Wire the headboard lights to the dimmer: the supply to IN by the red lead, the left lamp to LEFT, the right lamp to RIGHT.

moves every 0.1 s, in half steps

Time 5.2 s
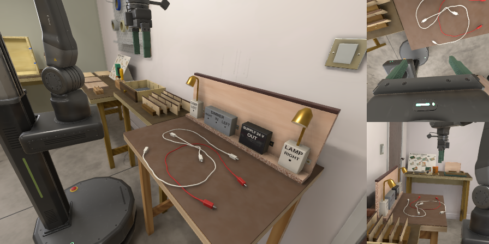C526 R465514410500600500547500412110e380436440

R498500501
B499497500
B496490500
B491481500
B487471500
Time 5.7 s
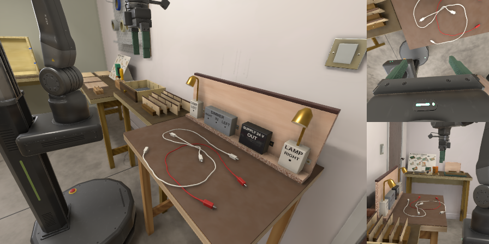C526 R466514404500600500547500412110e381436435

B483462501
B480454501
B477449500
B475444500
B474441501
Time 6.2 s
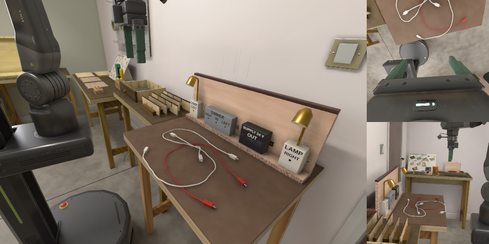C526 R468514374500600500547500412110e383436407

B474439501
B473440501
B474441500
B475445500
B478449501
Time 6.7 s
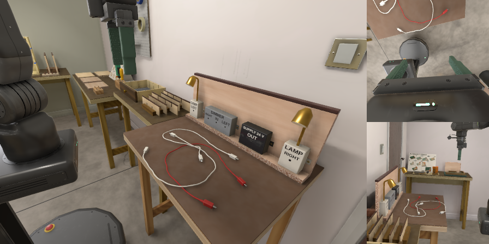C526 R471515339500600500548500412110e385436372

B481456501
B484463500
B487471500
B491480500
B496491500
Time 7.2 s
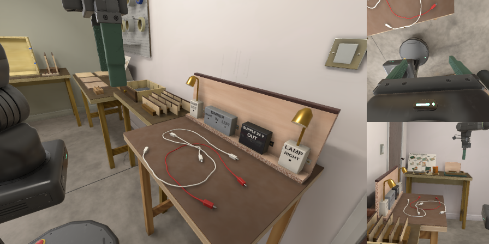C526 R472515321500600500548500412110e387436352

hold
hold
hold
hold
hold
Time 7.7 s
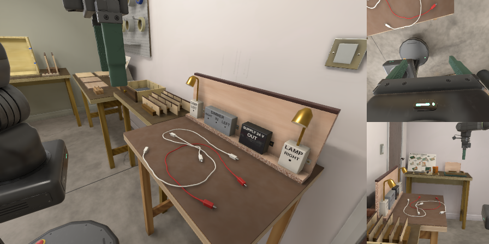C526 R472515322500600500548500412110e387436351

hold
R499500503500502500494
R508504505501506497500
R517508508502514496487
R525512513505524492500
R533514514504532488494
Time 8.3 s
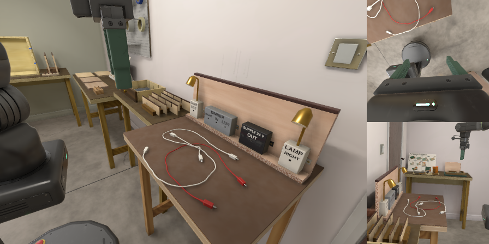C526 R476516323503600502538500407097e389436351

R541518519504536488500
R548522524502536489493
R554526525501534487500
R558528527501534487493
R562528529501536487500
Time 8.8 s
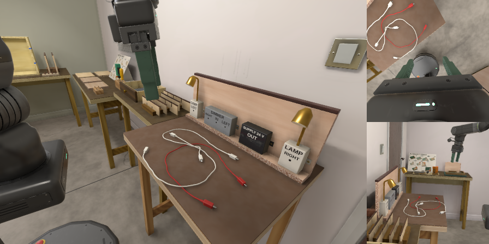C526 R490523329515599501505500400077e396437351

R567532531500536486494
R570534531499536487500
R573534532499534487493
R574536534497534488500
R574536534497536488494
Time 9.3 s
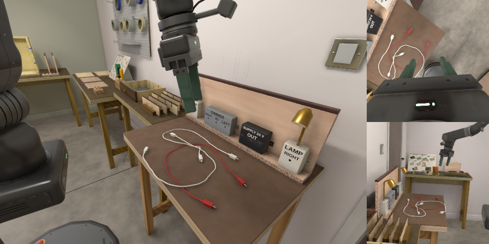C526 R510532337525597492471500404064e411440354

R575536535496536486500
R574536534494536487493
R571536533494536487500
R568536532494534487493
R567534531492534488500
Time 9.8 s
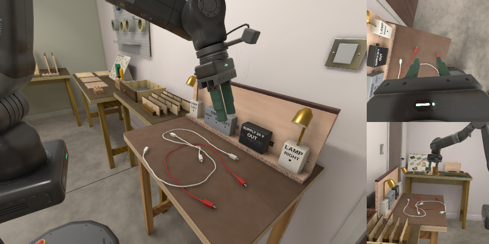C526 R531543346530593478441500419044e430449361

R563532528491536489494
R558530527491536489500
R551526524492536491493
R545522521492536491500
R538520518490534492494
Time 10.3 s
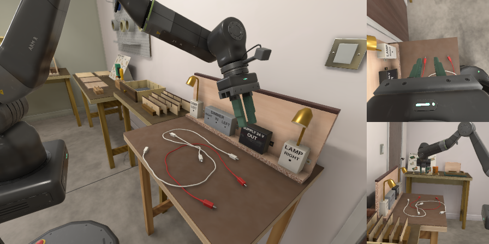C526 R547551353527587460417500444031e447462370

R529514515491526494500
R521510510495518496500
R510504505
R501500502499502498500
hold
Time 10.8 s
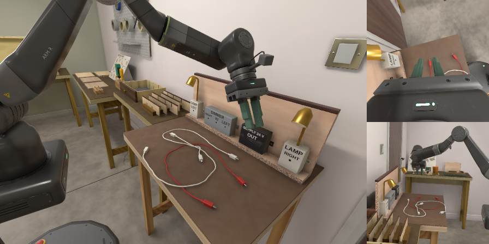C526 R552554356523585452410500457025e454469374

hold
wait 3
R496496500
hold
hold
hold
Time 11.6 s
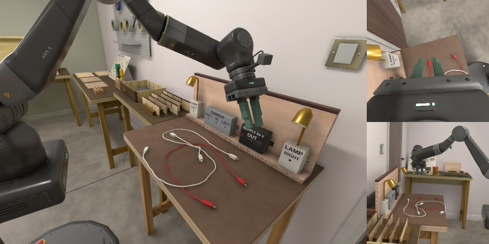C526 R552554356523585452410500457025e454469374

R497502499
R497510499e503514501
R497522499e503528501
R498534501e501540502
R498542501e503546501
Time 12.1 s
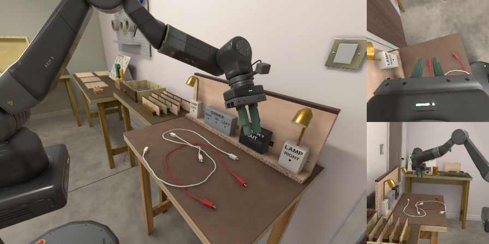C526 R552560356523585452410500457025e454474374

R497552499e504548502
R497550499e506546501
R497542499e503544501
R497538499e501544502
R497538499e501544502
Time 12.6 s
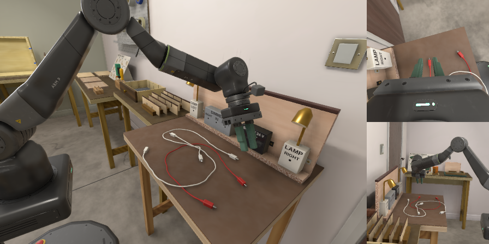C526 R552573356523585452410500457025e454486374

R498538501e501544502
R498542501e501544502
R498540501e501544502
R497540499e501544502
R497538499e500542500
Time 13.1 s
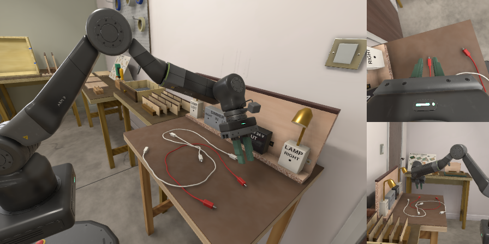C526 R552585356523585452410500457025e454498374

R497538499e501542502
R498538501e501542502
R498534501e500542500
R497524499e497538499
R497512499
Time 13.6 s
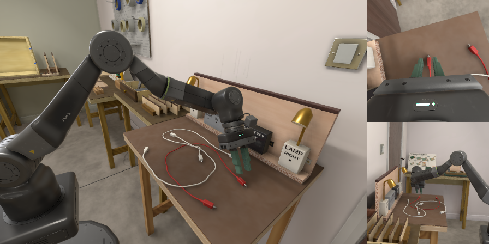C526 R552594356523585452410500457025e454509374

hold
hold
hold
hold
hold
R497508499
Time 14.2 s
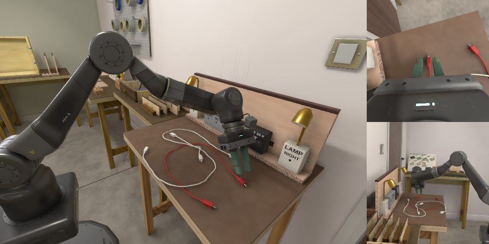C526 R552594356523585452410500457025e454509374

R497518499497502499500
R496530498
R497536499
R497530499
R497522499499500498500
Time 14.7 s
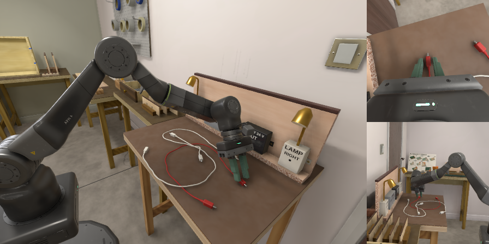C526 R551602355523584451409500458025e456512375

R497512499
hold
hold
R498496501500500500475
hold
hold
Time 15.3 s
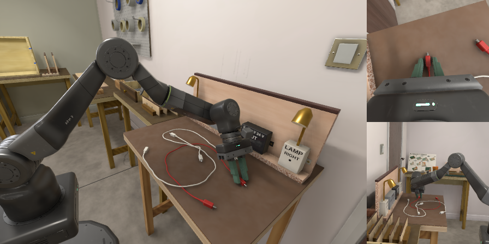C526 R551604355523584450409500458014e457513375

hold
hold
hold
R497492499
R497484499
R498474501500494500500
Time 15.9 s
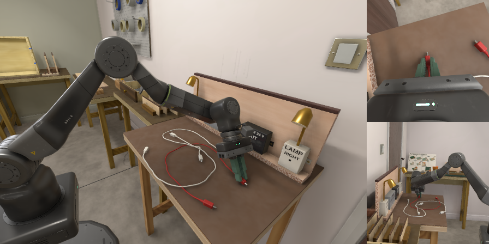C526 R551601355523584450410500457012e456512375

R499466503500488500500
R497460507500486500500
R496456512500484500500
R492456521500476500500
R490456528500468500500
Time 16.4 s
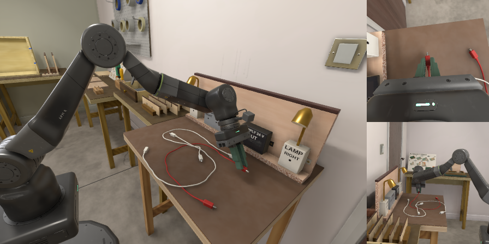C526 R551591359532584456419500441012e450505374

R487456535500464500500
R485458540500462500500
R484462549500462500500
R482466554502462499500
R479470561502462499500
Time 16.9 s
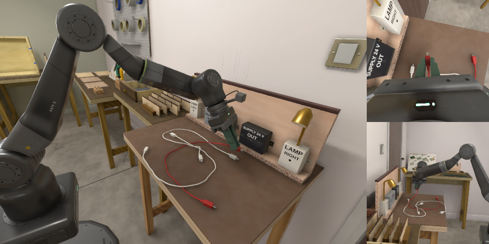C526 R547580372546583470445500416012e438496374

R478472566500462500500
R479478571500462500500
R478484573500462500500
R478488576500464500500
R477494579501464502500
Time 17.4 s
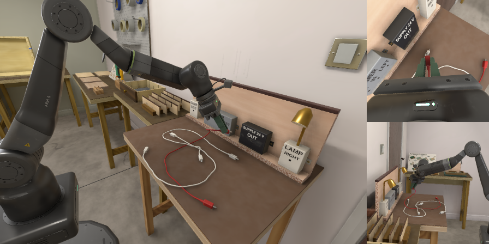C526 R541576392554583488478500402012e429491376

R477498579501462502500
R479502578502462499500
R482508576502462499500
R484514575500462500500
R486518571500462500500
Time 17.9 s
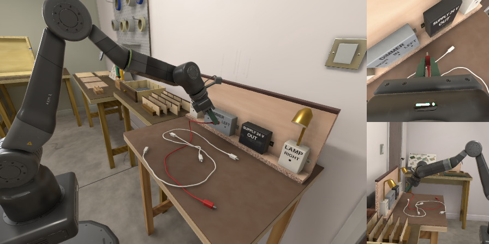C526 R537579413554584507514500401012e426491380

R487522565500462500500
R490526559500462500500
R491532553502462499500
R493534545500462500500
R496532538500464500500
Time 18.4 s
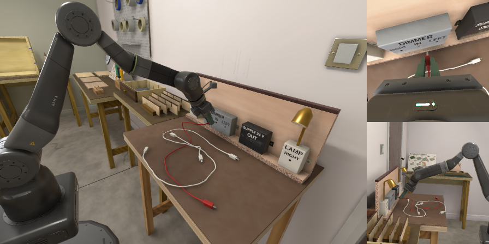C526 R535587428549583526548500412012e429494384

R497528528500472500500
R496524519500482500500
R497510509500490500500
R498502504
hold
hold
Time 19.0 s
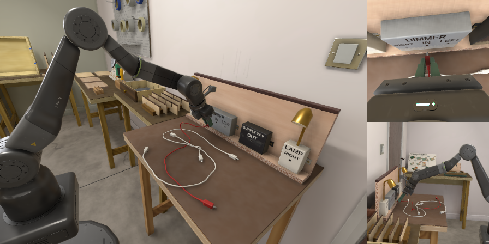C526 R535591432545584532558500419012e432496386

R506498501
R512498507502500499500
R514500510
R514498510
R513498509
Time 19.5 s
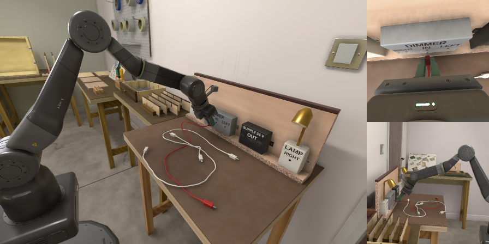C526 R538591434545583532558500419012e435498387

R511498510
R511498510
R514498510502500499500
R518498513
R516502511502500496500
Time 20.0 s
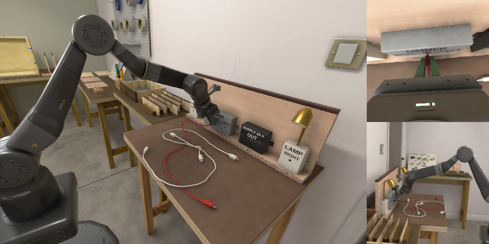C526 R540591436544584532558501419012e437500388

hold
hold
R513502509
hold
hold
R516500511
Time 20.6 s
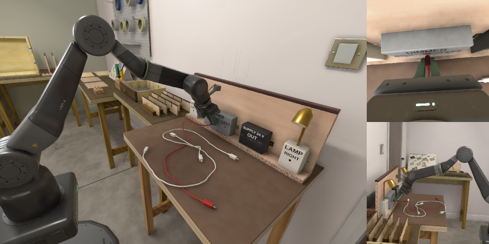C526 R540591436544584532559500419012e437500388

R519500514504500495500
R521500515
R522500516
hold
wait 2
R513500509502500496500
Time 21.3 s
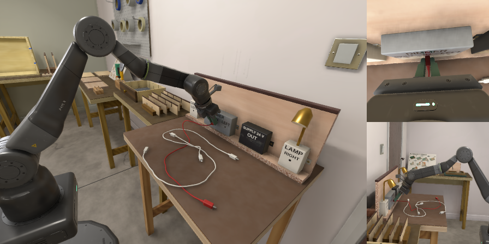C526 R541591436544584533559501419012e438501389

R504500502501500497500
R499500498
R495500496
hold
hold
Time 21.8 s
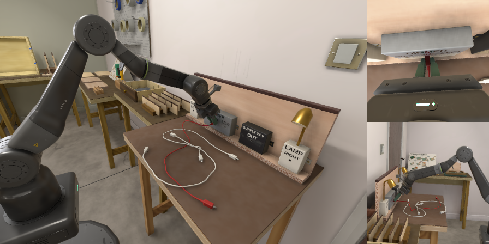C526 R541591436545583533559500419012e437500388

R497500499500500500513
R500498500
R495494496
R487488491
R476476482
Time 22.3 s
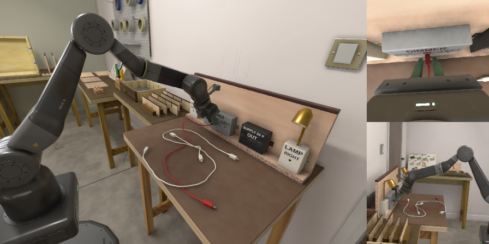C526 R539590435545583533559500419025e436499388

R472470478
R473472470500502500500
R477470460500506500500
R478470447500510500500
R478474436500514500500
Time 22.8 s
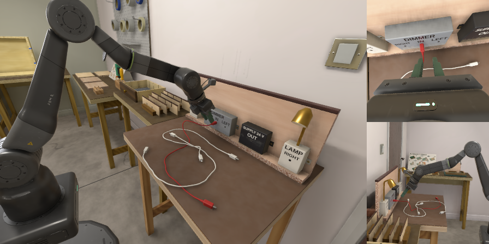C526 R532582424547583530554500416025e427492381

R481478426500518500500
R481480419498522501500
R483482411498528501500
R483486406500532500500
R484490401500536500500
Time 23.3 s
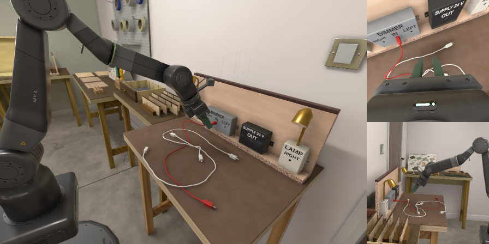C526 R528578401553583518531501405025e418485372

R486492397500538500500
R487496394500538500500
R487500394498538501500
R488504396498538501500
R490506395500538500500
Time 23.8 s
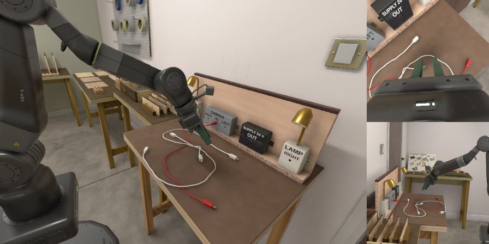C526 R524578372555584498496501400025e413482364

R490510399500538500500
R491516404498538501500
R492522410497536499500
R493526414499534498500
R494530423500530500500
